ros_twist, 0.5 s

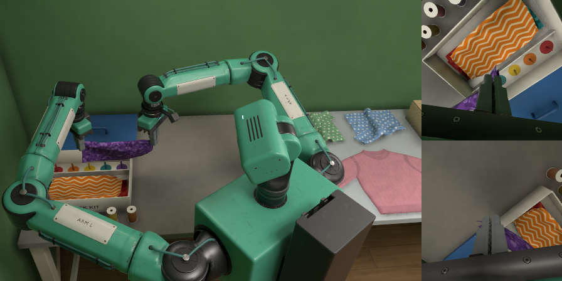R 564 -4 215, 0 0 -100, -41 91 0, 2. L 685 204 218, 1 0 -100, 99 11 1, 2. Base. Camera -329 563 1136, 55 -51 -66, -65 -76 5

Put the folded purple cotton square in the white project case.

right_twist: {linear: {x: 0.061, y: 0.151, z: 0.002}, angular: {x: -0.02, y: 0.00, z: -0.09}}
right_gripper: {position: 0.003}
left_twist: {linear: {x: 0.075, y: 0.139, z: -0.001}, angular: {x: -0.01, y: 0.01, z: -0.08}}
left_gripper: {position: 0.004}
cmd_vel: {linear: {x: 0.000, y: 0.000}, angular: {z: 0.000}}
